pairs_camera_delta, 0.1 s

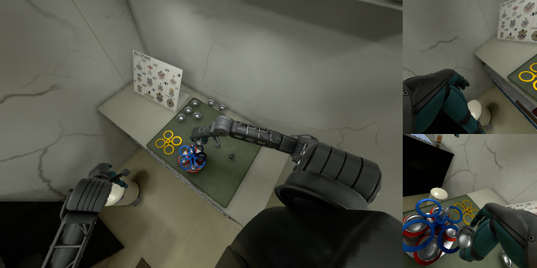R -16 43 765, -2 45 89, -97 -23 10, 32, tips 15 14 124, 16 78 125, 7 45 63, -10 43 56. L -346 172 548, 0 45 89, 76 57 -29, 96, tips 15 12 123, 21 -106 124, 4 -106 125, -13 -107 122. Base. Camera 1673, 0 -45 -89

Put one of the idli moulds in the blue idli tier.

R: position x=-6 y=+22 z=-9 rotation rx=-0.2 ry=-0.1 rz=-0.1 grip=-15 thumb thumb_x=+1 thumb_y=+17 thumb_z=-2 index index_x=+1 index_y=-16 index_z=-3 middle middle_x=+0 middle_y=-1 middle_z=+1 ring ring_x=+0 ring_y=+0 ring_z=+0 | L: position x=+0 y=+0 z=+0 | base forward=+0 left=+0 turn_left=+0.0
